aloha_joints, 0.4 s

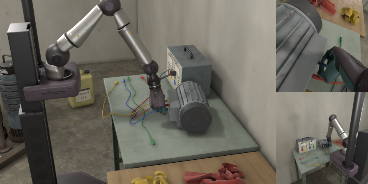R joints 5 49 -12 100 -18 20 112, 554 -153 62, 31 31 -90, -16 -92 -37, 0, tips 18 35 106, 19 55 108, 7 46 63, -10 44 56, -22 42 50. Torso joints 755. Base. Camera 140 -1697 1010, 16 87 -46, 98 -19 -2
[0.083, 0.856, -0.214, 1.739, -0.316, 0.353, 1.946, 0.00, 0.018, 0.035, 0.106, 0.019, 0.055, 0.108, 0.007, 0.046, 0.063, -0.010, 0.044, 0.056, -0.022, 0.042, 0.050, 0.755, 0.000, 0.000, 0.000]

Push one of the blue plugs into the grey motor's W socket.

[0.099, 0.880, -0.197, 1.677, -0.309, 0.385, 1.936, 0.00, 0.021, 0.060, 0.087, 0.025, 0.031, 0.087, 0.007, 0.046, 0.063, -0.010, 0.044, 0.055, -0.021, 0.042, 0.050, 0.755, 0.000, 0.000, 0.000]
